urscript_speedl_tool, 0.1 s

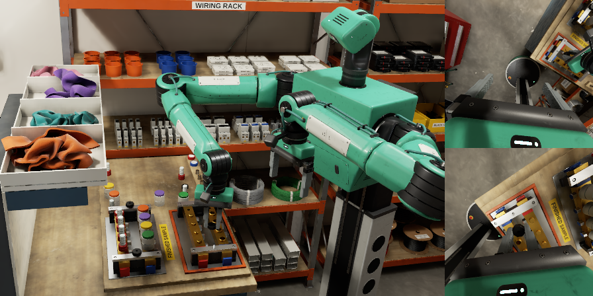R 22 890 1331, 0 100 0, -99 0 10, 25. L 209 643 1171, 0 100 0, -56 0 83, 110. Base. Camera 1039, 3 43 90, 100 -6 0

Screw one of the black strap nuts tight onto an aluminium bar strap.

speedl(in_tool([0.052, -0.025, 0.039, -0.01, -0.03, -0.16]), a=5) # right
rq_move(255) # right
speedl(in_tool([-0.001, -0.007, 0.001, 0.00, 0.00, 0.00]), a=5) # left
rq_move(0) # left
set_base([0.000, 0.000, 0.00])
